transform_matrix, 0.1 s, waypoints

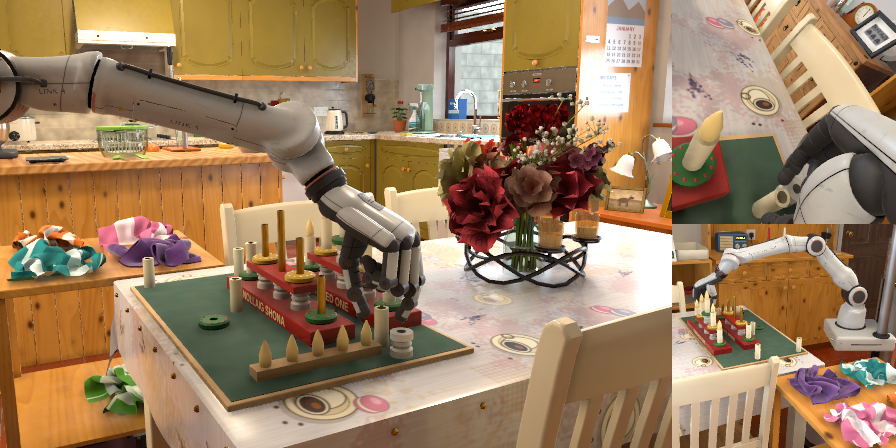R 843 49 839, -1 0 -100, 93 -37 -1, 20, tips 21 38 177, 22 96 178, 9 62 105, -14 57 93, -30 55 84. Camera 695 -863 1136, 8 98 -18, 100 -9 -1
matrix: 0.368 0.930 -0.006 0.843 0.930 -0.368 0.000 0.049 -0.003 -0.005 -1.000 0.839; gripper: 0.020; thumb: 0.021 0.038 0.177; index: 0.022 0.096 0.178; middle: 0.009 0.062 0.105; ring: -0.014 0.057 0.093; little: -0.030 0.055 0.084

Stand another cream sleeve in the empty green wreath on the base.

matrix: 0.370 0.929 -0.003 0.843 0.929 -0.370 0.001 0.049 0.000 -0.003 -1.000 0.840; gripper: 0.004; thumb: 0.022 0.047 0.177; index: 0.022 0.087 0.178; middle: 0.009 0.062 0.106; ring: -0.014 0.057 0.094; little: -0.030 0.055 0.085
